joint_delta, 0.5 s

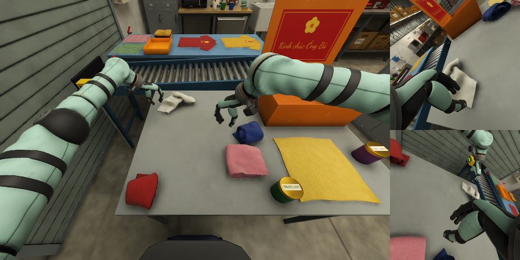R joints 97 64 -70 109 111 -76 40, 526 -106 140, -11 -13 -99, 63 75 -17, 25, tips 12 21 104, 18 58 105, 3 58 105. L joints 89 35 -48 28 121 -80 -29, 734 190 66, -2 -5 -100, -57 82 -3, 24, tips 13 -21 105, 18 -57 105, 4 -58 105. Torso joints 149. Base. Head 0 36. Camera 214 0 474, 64 0 -77, 0 -100 0

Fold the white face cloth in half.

R500500500500500500500499t501500499i500500500m500500500 L473508485558444587485499t500499500i500499499m499500500 B500500500
